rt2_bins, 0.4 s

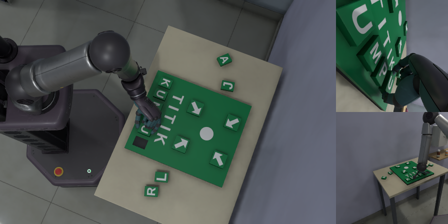R 401 -84 33, -28 -65 -70, 91 -41 1, 28, tips 14 17 124, 16 74 125, 7 45 62, -10 43 56, -22 41 51. Base. Camera 479 -350 1395, 0 23 -97, 100 -2 0

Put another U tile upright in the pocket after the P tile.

0 128 128 126 128 128 128 222 128 128 128 128 128 128 128 128 128 128 128 128 128 128 128 128 128 128
